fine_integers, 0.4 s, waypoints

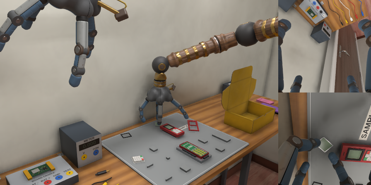R 775 -272 38, 0 0 -100, -54 84 0, 34, tips 0 -27 179, 140 0 161, 0 27 179, -75 0 179. L 704 408 502, 48 14 -87, -87 19 -45, 195, tips 0 110 179, 110 0 179, 0 -110 179, -110 0 179. Camera 229 787 606, 50 -80 -34, -85 -53 1
77504,-27233,3771,8809,-30144,23,3426,0,-2682,17948,13977,1,16062,-17,2704,17896,-7482,4,17899,70426,40797,50240,-17275,20146,-2892,19540,0,10976,17882,10971,0,17885,-4,-10975,17883,-10982,-1,17880

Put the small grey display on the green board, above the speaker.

77544,-27236,2518,8680,-30178,7,3438,0,-2686,17945,14031,1,16014,-17,2769,17899,-7556,4,17869,70489,40805,50206,-17277,20153,-2897,19540,0,10977,17882,10971,0,17885,-4,-10975,17883,-10982,-1,17880
